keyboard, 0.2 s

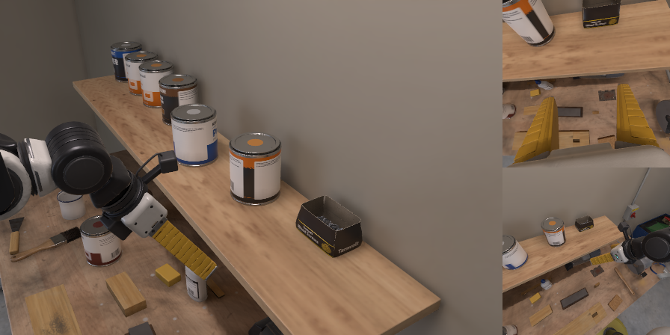R -107 487 604, 42 84 34, 62 0 -78, 111. Camera 942, 0 48 88, 100 0 0

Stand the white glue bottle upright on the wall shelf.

> f22
